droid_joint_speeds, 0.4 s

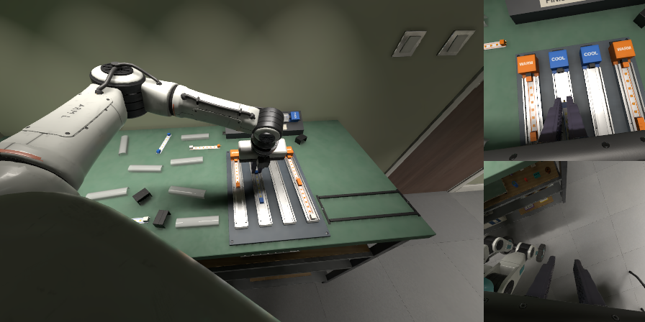R joints 111 102 -95 135 -82 104 30, 259 -400 152, 0 0 -100, 8 -100 0, 38. L joints 91 36 -103 103 68 -82 106, 515 197 38, 28 19 -94, 57 -82 0, 11. Torso joints 387. Base. Head 30 46. Camera 140 40 497, 60 35 -72, 50 -87 0

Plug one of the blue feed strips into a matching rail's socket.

[0.00, 0.00, 0.00, 0.00, 0.00, 0.00, 0.00, 0.70, -0.03, 0.03, 0.04, -0.34, 0.03, 0.11, -0.34, 0.84, 0.001, 0.000, 0.000, 0.000, 0.00, 0.00]
